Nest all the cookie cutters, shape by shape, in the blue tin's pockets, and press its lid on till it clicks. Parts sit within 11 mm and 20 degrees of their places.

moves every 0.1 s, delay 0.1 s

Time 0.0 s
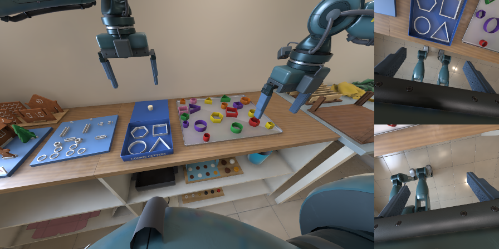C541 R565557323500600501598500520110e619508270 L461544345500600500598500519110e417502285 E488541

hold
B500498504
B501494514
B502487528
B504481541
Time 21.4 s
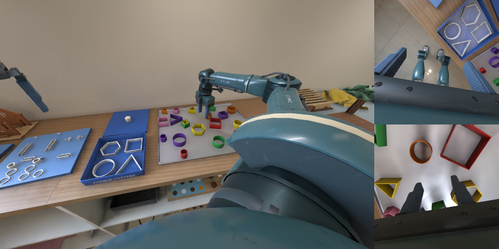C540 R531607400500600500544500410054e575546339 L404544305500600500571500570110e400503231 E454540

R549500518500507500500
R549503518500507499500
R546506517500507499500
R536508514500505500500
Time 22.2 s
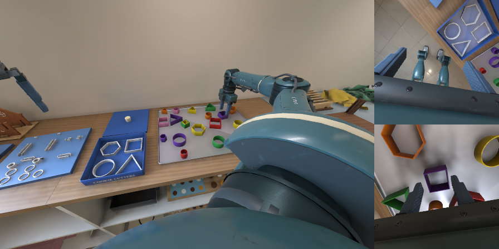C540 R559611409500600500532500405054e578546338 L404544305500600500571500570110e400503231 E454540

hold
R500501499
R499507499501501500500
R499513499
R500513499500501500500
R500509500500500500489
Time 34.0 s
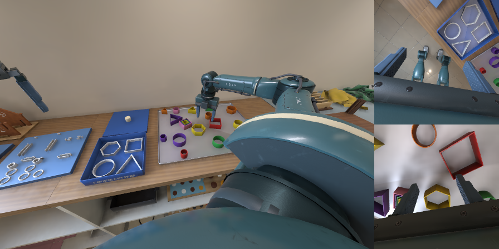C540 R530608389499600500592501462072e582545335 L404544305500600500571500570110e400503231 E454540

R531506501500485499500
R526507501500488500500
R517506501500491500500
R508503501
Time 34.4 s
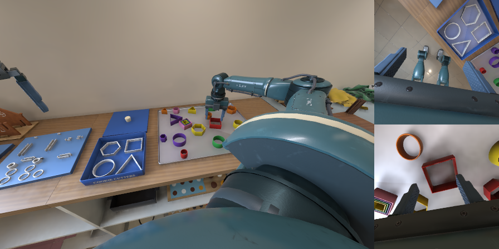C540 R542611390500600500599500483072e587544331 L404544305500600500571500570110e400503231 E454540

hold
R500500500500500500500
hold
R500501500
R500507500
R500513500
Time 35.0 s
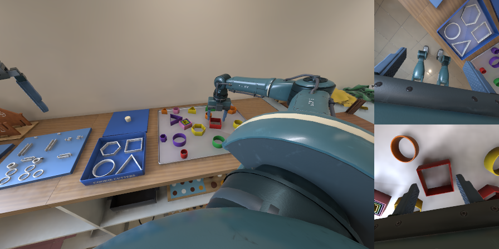C540 R543611390500600500599500484072e587544331 L404544305500600500571500570110e400503231 E454540

R500513499
R500510499499501500489
R500506500
R500503500500500500500
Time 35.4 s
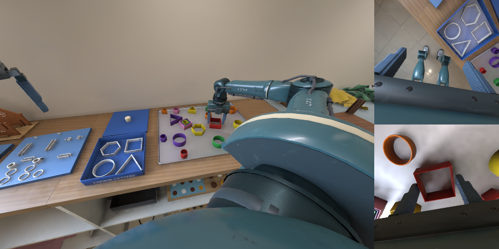C540 R543616390500600499599500483064e586545332 L404544305500600500571500570110e400503231 E454540

R500502500500500500496
hold
hold
R500491500
R499480501
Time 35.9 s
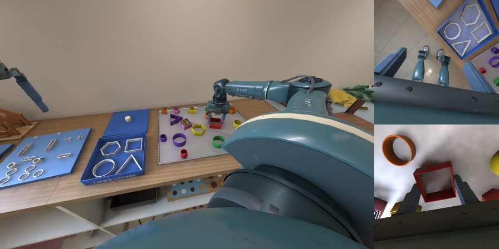C540 R543615389500600499599500483063e587544331 L404544305500600500571500570110e400503231 E454540

R491474501501504500500
R481474499501509500500
R473482499500514500500
R469491499500517500500
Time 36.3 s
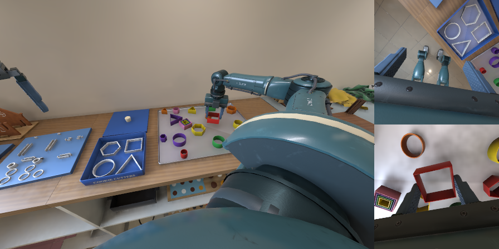C540 R535605390500600500596500470063e584544333 L404544305500600500571500570110e400503231 E454540

R469497499500517500500
R469499499500517500500
R468500499500517500500
R468500499500517500500e481500512
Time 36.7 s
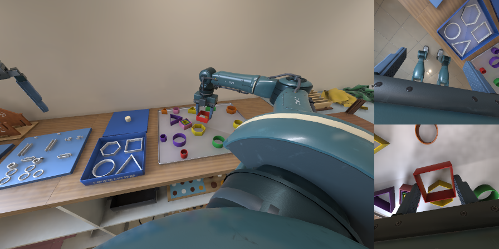C540 R520604389500600500583500444063e576546339 L404544305500600500571500570110e400503231 E454540

R471500499500517500500
R472501498500518501500
R471504498500517500500
R469506499500516500500
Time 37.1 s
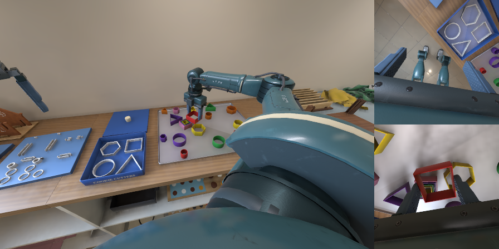C540 R508604389500600500567500426063e567547344 L404544305500600500571500570110e400503231 E454540

R473507499500512500500
R482506499501509500500
R491503500
R497501500
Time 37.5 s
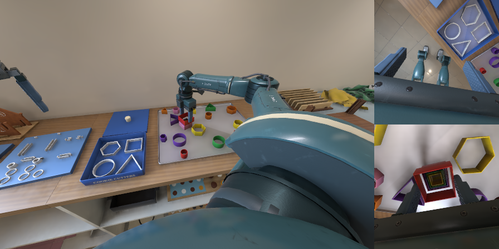C540 R500607389500600500556500417063e561548346 L404544305500600500571500570110e400503231 E454540

hold
hold
R500501500
R500505499
R500513499
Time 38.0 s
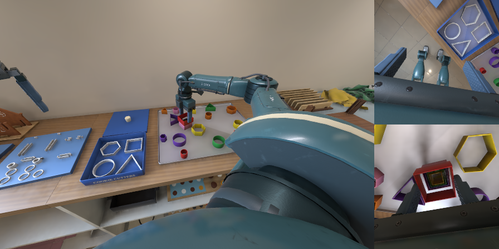C540 R500608389500600500557500418063e561549346 L404544305500600500571500570110e400503231 E454540

R500519499
R500520500
R500516500
R500508500
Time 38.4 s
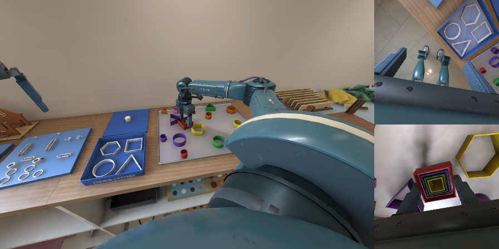C540 R500616389500600500556500417063e560551346 L404544305500600500571500570110e400503231 E454540

R500502500
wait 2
R500501500500501500510
R500501500500501500509
hold
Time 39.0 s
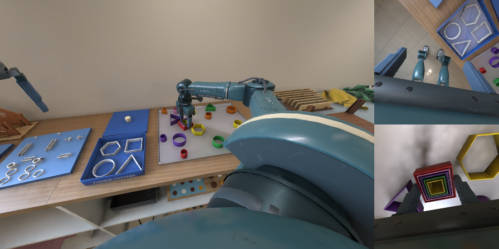C540 R500616389500600500556500417070e560551346 L404544305500600500571500570110e400503231 E454540

hold
R500495500
R499485501
R496483505
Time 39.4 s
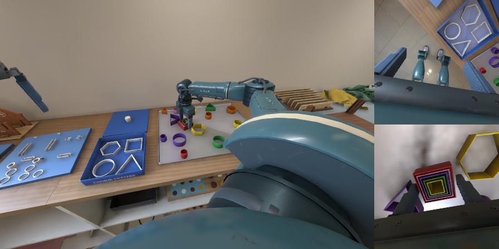C540 R500615389500600500556500417072e560550346 L404544305500600500571500570110e400503231 E454540

R491491512
R490498512
R495500506
hold
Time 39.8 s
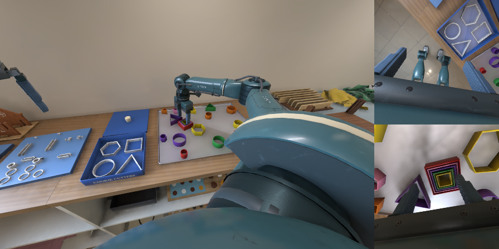C540 R497611392500600500556500417072e556550347 L404544305500600500571500570110e400503231 E454540

R500500500
R500500500500500500460
R500501500500500500460
R500500500500500500460
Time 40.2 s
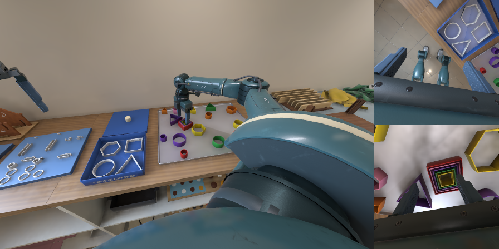C540 R497611393500600500556500417067e556550347 L404544305500600500571500570110e400503231 E454540

R500500500500500500468
hold
hold
hold
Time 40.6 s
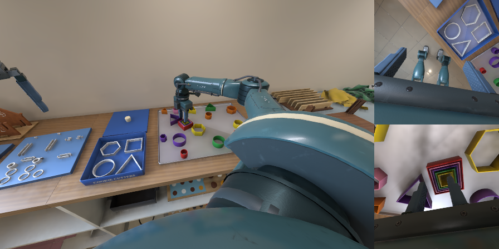C540 R497611393500600500556500417031e556550347 L404544305500600500571500570110e400503231 E454540

hold
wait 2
R500502501500499500500
R500505501500498500500
R500509501
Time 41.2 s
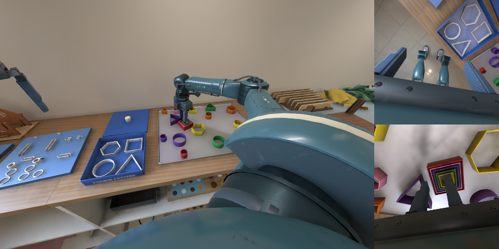C540 R496612393500600500557500418030e556551348 L404544305500600500571500570110e400503231 E454540

R500511501
R500509500
R500506500
R500503500
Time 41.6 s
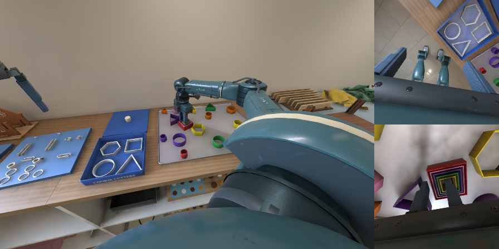C540 R496616393500600500557500418030e555552348 L404544305500600500571500570110e400503231 E454540

hold
hold
R500500500500500500478
hold
hold
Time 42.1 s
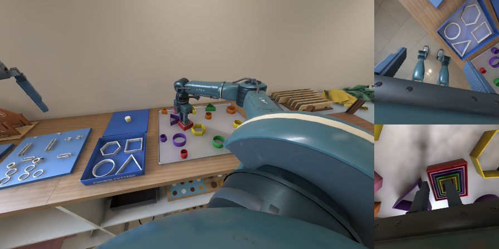C540 R496616393500600500557500418021e555552348 L404544305500600500571500570110e400503231 E454540

hold
hold
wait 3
R500488500
R499476499500499500500
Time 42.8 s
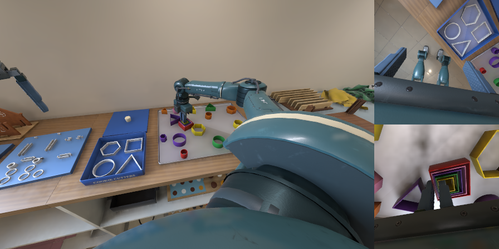C540 R496616393500600500557500418011e555551348 L404544305500600500571500570110e400503231 E454540

R494470496500495500500
R487472491500490500500
R474483484500485500500
R464494477500482500500e481497504
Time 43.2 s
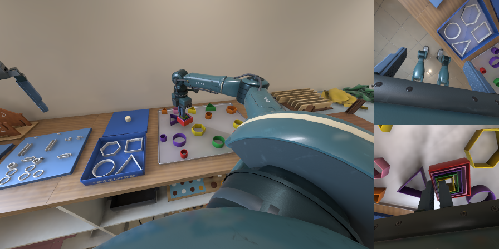C540 R492604390500600500566500425011e553549348 L404544305500600500571500570110e400503231 E454540

R461500473499481500500e477499504
R461500473499482500500e476500503
R461500474500482500500
R460500474500482500500
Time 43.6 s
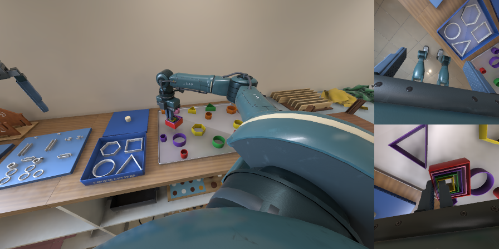C540 R475604379500600500584500446011e542548350 L404544305500600500571500570110e400503231 E454540

R462499474500482500500
R463499475500482500500
R463499475500482500500
R463499476500482500500
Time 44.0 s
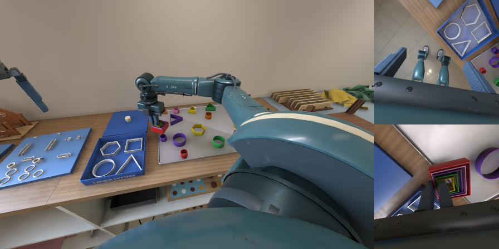C540 R457603368500600500596500472011e528549350 L404544305500600500571500570110e400503231 E454540

R464498476500481501500
R464498476500482501500
R464499476500482500500
R466499477500483500500
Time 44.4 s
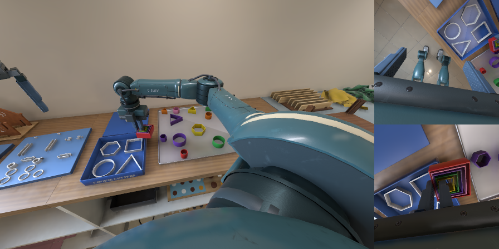C540 R441603358500600500600500500011e513549347 L404544305500600500571500570110e400503231 E454540

R472499481500486500500
R480499487500490500500
R490499494500495500500
hold
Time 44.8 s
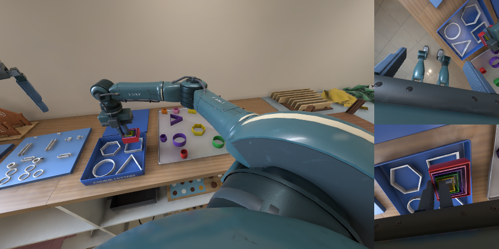C540 R430602351500600500598500519011e504549344 L404544305500600500571500570110e400503231 E454540

R501500500
hold
R500500500
hold
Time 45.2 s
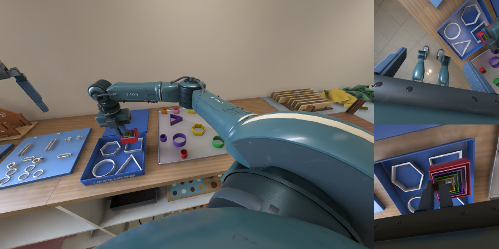C540 R430602351500600500598500519011e504549344 L404544305500600500571500570110e400503231 E454540

R501506500
R502515499500501501500
R502521499
R501523500
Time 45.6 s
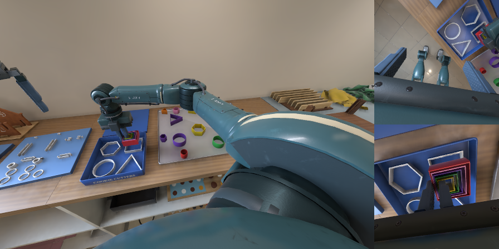C540 R430608350499600500598501518011e505552344 L404544305500600500571500570110e400503231 E454540

R500520500
R499515499
R500510499
R500508500
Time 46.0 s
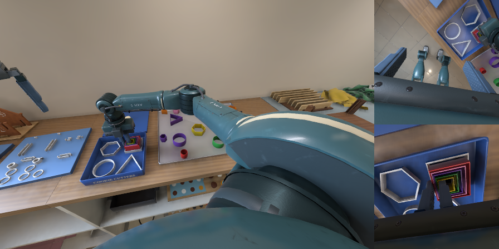C540 R430615350500600500598500518011e505555343 L404544305500600500571500570110e400503231 E454540

R500505500
R500502500
hold
hold
R500501500499500500535
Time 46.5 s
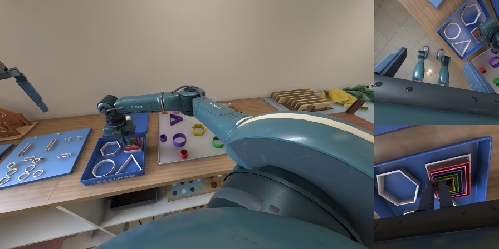C540 R430616351499600500598500518011e505555343 L404544305500600500571500570110e400503231 E454540

hold
R500500500500500500500
hold
hold
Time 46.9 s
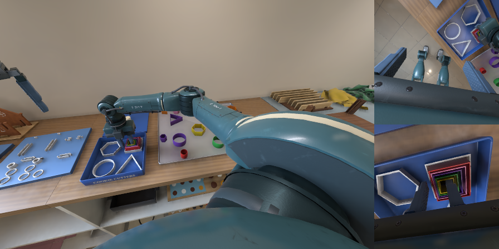C540 R430617350500600500598500518045e505556343 L404544305500600500571500570110e400503231 E454540

hold
R500498500
R500492500
R500485500
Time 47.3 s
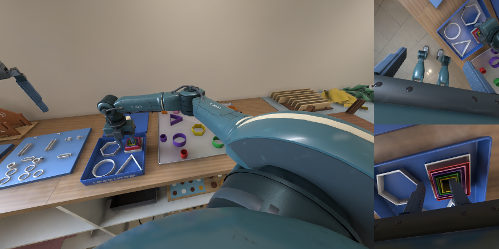C540 R430615350500600500598500518046e505555343 L404544305500600500571500570110e400503231 E454540

R500477501
R500474500
R500479500
R500486500
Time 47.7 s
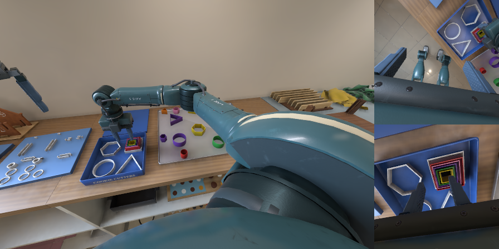C540 R430605351499600500598501518046e505550344 L404544305500600500571500570110e400503231 E454540

R500493500
hold
hold
B500500502
B500498512
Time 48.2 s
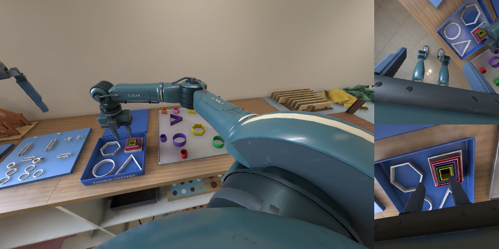C540 R431603351499600500598501518046e505550344 L404544305500600500571500570110e400503230 E454540

B500495528
B500492544
B501490556
B501489563
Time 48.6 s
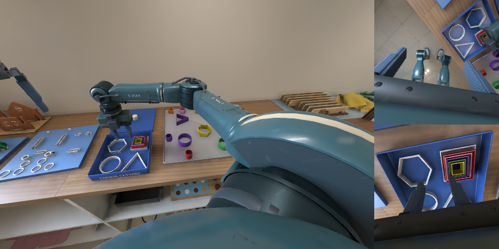C540 R430604350499600500598501518046e503550345 L404544305500600500571500570110e400503229 E454540

B501488566
B500489561
B500490553
B500493540
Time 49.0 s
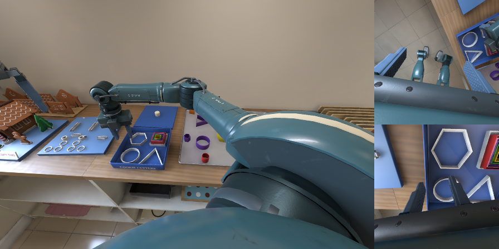C540 R431604350500600500598500518046e505550344 L404544305500600501571499570110e400503231 E454540

B500496522
hold
hold
R510500506500503500495 B500500500
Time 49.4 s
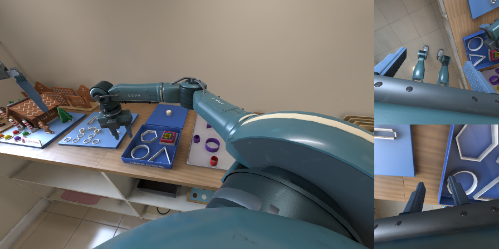C540 R431604351500600500598500518046e505550344 L404544305500600501571499570110e400503231 E454540

R520500514500506500500
R531500522500510500500
R539500527500513500500
R542500528500514500500
